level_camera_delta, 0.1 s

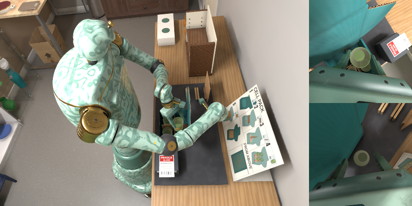R 131 1037 592, -30 90 31, 73 1 69, 78. L 11 975 560, 30 90 -31, -72 0 -70, 56. Base. Camera 1158, -10 81 58, 99 12 0

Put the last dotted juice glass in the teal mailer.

R499500503500498500500 L500500500500500500494
